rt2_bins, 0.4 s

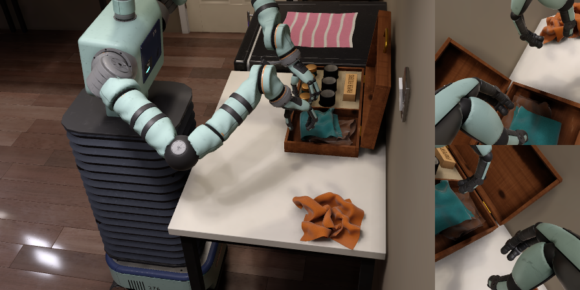R 577 -160 156, 0 1 -100, 97 25 0, 34, tips 12 16 104, 18 62 105, 3 63 105. L 575 -18 156, -1 1 -100, -92 40 1, 34, tips 13 -16 104, 18 -63 105, 3 -63 105. Base. Camera 706 -1380 1087, -23 75 -62, 97 22 -10

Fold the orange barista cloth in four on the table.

0 121 110 129 128 126 120 144 128 128 128 128 128 128 128 128 128 123 117 129 128 126 124 146 128 128 128 128 128 128 128 128 128 128 128 128
